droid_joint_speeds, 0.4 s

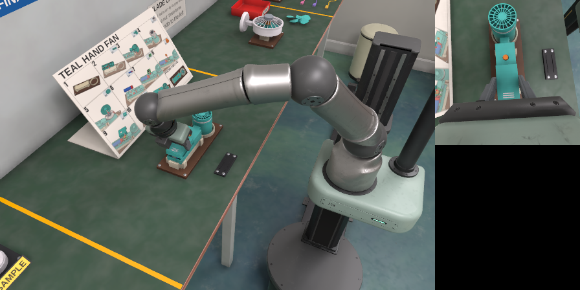R joints 29 40 -43 85 1 76 113, 257 -478 73, -46 0 -89, 0 100 0, 46. Torso joints 466. Base. Camera 880 -61 775, -65 -31 -69, -43 90 0

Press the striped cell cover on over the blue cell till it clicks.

[0.01, 0.02, 0.01, 0.03, 0.01, -0.05, 0.00, 0.63, 0.000, 0.000, 0.000, 0.000]
